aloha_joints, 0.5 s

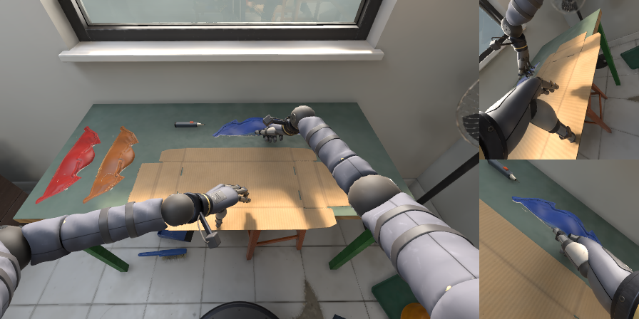R joints 55 10 -42 41 47 -56 7, 707 -121 799, -18 18 -97, 97 21 -14, 0, tips 65 96 80, 23 80 105, 5 84 111, -13 78 106, -32 69 91. L joints 42 41 -80 114 21 -40 36, 435 19 806, 13 -16 -98, -63 75 -21, 96, tips 15 12 123, 21 -106 124, 4 -107 125, -13 -107 122, -28 -104 102. Torso joints 714. Base. Head 0 50. Camera 127 0 1421, 64 0 -77, 0 -100 0
[0.725, 0.714, -1.398, 1.993, 0.373, -0.703, 0.625, 1.00, 0.015, 0.012, 0.123, 0.021, -0.106, 0.124, 0.004, -0.107, 0.125, -0.013, -0.107, 0.122, -0.028, -0.104, 0.102, 0.954, 0.181, -0.727, 0.720, 0.823, -0.978, 0.121, 0.00, 0.065, 0.096, 0.080, 0.023, 0.080, 0.105, 0.005, 0.084, 0.111, -0.013, 0.078, 0.106, -0.032, 0.069, 0.091, 0.714, 0.000, 0.000, 0.000, -0.002, 0.874]

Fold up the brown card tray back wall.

[0.707, 0.709, -1.399, 1.973, 0.357, -0.685, 0.624, 1.00, 0.015, 0.012, 0.123, 0.021, -0.106, 0.124, 0.004, -0.107, 0.126, -0.013, -0.107, 0.122, -0.028, -0.104, 0.102, 0.882, 0.228, -0.733, 0.856, 0.790, -0.997, 0.190, 0.00, 0.065, 0.096, 0.080, 0.023, 0.080, 0.105, 0.005, 0.085, 0.112, -0.013, 0.079, 0.106, -0.032, 0.068, 0.091, 0.714, 0.000, 0.000, 0.000, -0.003, 0.874]
